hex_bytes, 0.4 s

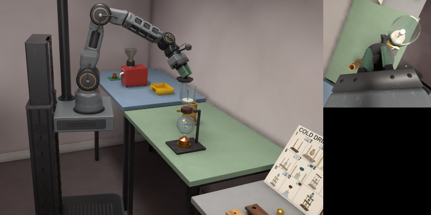R 144 448 1679, 56 74 -36, -55 1 -83, 22. Base. Camera 1578, 2 35 94, 100 -5 0

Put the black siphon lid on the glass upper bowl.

92AB637C38327EB7B0FFF800800800
